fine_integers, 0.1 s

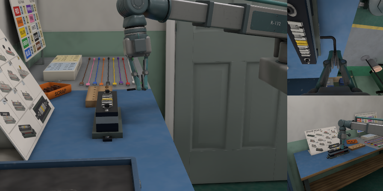R 661 310 968, -10 19 -98, -99 -15 7, 6. Base. Camera 743 1370 1217, -8 -96 -25, -100 8 0
66139,31042,96758,-23075,19910,3018,590,0,0,0

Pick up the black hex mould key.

69520,29092,98290,-18512,22340,7529,0,0,1,-2
